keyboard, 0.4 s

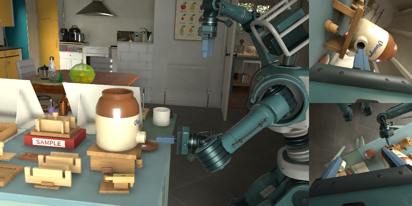R 235 103 1283, 0 100 0, -37 0 -93, 110. L 36 442 1122, -99 0 11, -3 -97 -24, 0. Camera 569, 1 25 97, 100 -4 0

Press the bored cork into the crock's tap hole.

L> a4 f6 w1 i6 q1 l3 z40
